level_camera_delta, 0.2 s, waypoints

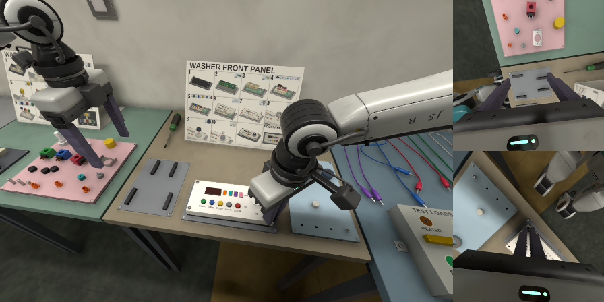R 105 403 188, -1 100 0, -86 0 -52, 7. L -289 304 323, 0 100 0, 14 0 99, 101. Base. Camera 451, 0 70 71, 100 0 0

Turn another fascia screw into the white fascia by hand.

R501501500500555499493 L500500500 B500500500
